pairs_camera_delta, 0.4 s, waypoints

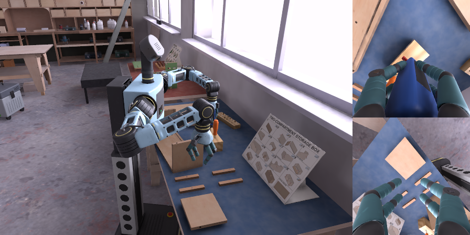R 104 167 1076, 1 90 43, -88 -19 43, 36, tips 19 -26 130, 19 26 131, -19 25 131, -19 -26 131. L 223 14 1659, 1 91 42, 55 -35 75, 15, tips 20 15 128, 19 -16 130, -19 -17 130, -19 18 130. Base. Camera 1735, -1 -90 -43

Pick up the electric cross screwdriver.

R: position x=+0 y=+0 z=+0 rotation rx=-0.2 ry=+0.1 rz=+0.0 thumb thumb_x=+0 thumb_y=+0 thumb_z=+0 index index_x=+0 index_y=+0 index_z=+0 middle middle_x=+0 middle_y=+1 middle_z=+0 ring ring_x=+0 ring_y=+0 ring_z=+0 | L: position x=+0 y=-69 z=-31 rotation rx=+0.3 ry=+0.0 rz=-0.1 grip=-14 thumb thumb_x=-2 thumb_y=-37 thumb_z=-27 index index_x=+0 index_y=+51 index_z=-56 middle middle_x=+0 middle_y=+52 middle_z=-56 ring ring_x=+0 ring_y=-53 ring_z=-56 | base forward=+0 left=+0 turn_left=+0.0
